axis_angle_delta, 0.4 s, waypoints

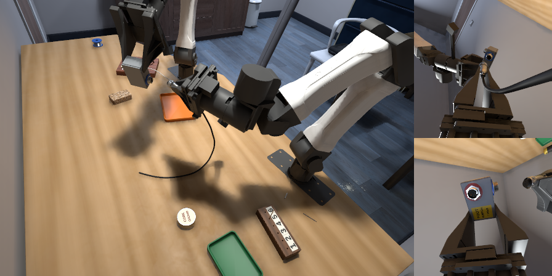R 371 -41 259, 71 52 -47, -59 81 0, 44. L 308 41 225, 33 -94 9, 87 26 -43, 13. Camera 558 449 542, -47 -53 -70, -80 59 8

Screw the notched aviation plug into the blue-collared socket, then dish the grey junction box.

right gripper: 3.4
left position: 0.4 -0.7 0.0; rotation: -0.08 0.69 0.72 0.9; gripper: 0.3
